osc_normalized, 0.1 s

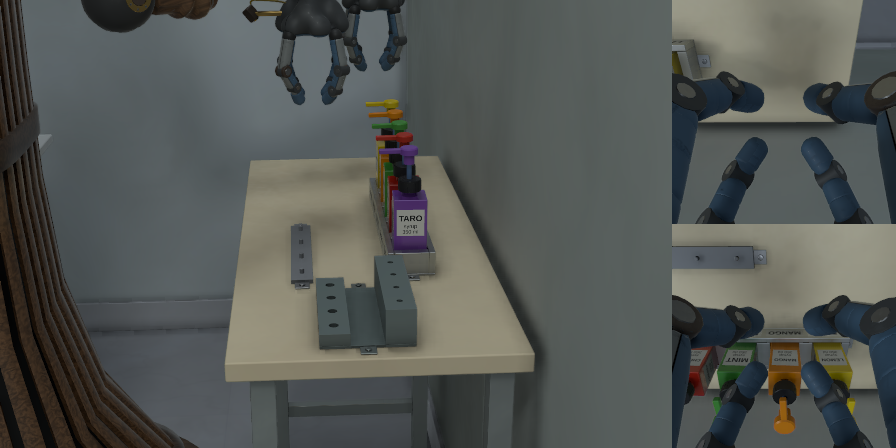R 487 125 246, 0 0 -100, 71 71 -1, 50, tips 0 -35 178, 35 0 179, 0 35 179, -35 0 179. L 619 413 247, -1 0 -100, -70 71 0, 50, tips 0 35 178, 35 0 178, 0 -35 178, -35 1 178. Base. Camera 458 -1734 656, 3 94 -34, 100 -4 -1

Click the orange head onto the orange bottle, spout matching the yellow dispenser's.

done
